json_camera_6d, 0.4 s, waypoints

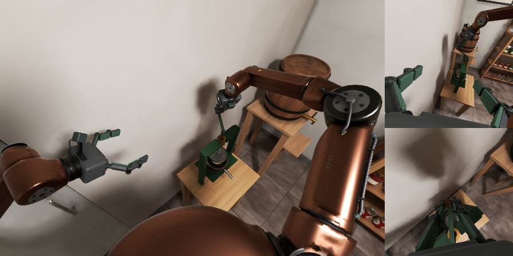R 148 -97 912, -10 29 95, 97 -19 16, 21. L -209 57 591, 53 -24 81, 75 57 -33, 138. Camera 1863, 0 -64 -77
{"right": {"position": [0.148, -0.097, 0.912], "rotation": [-0.231, -0.938, 0.260, 0.968, -0.194, 0.161], "gripper": 0.021}, "left": {"position": [-0.209, 0.057, 0.591], "rotation": [0.381, -0.790, -0.480, 0.754, 0.566, -0.333], "gripper": 0.138}}

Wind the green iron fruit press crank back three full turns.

{"right": {"position": [0.076, -0.067, 0.883], "rotation": [-0.465, -0.883, 0.064, 0.836, -0.413, 0.362], "gripper": 0.015}, "left": {"position": [-0.210, 0.058, 0.591], "rotation": [0.380, -0.790, -0.481, 0.755, 0.566, -0.332], "gripper": 0.138}}
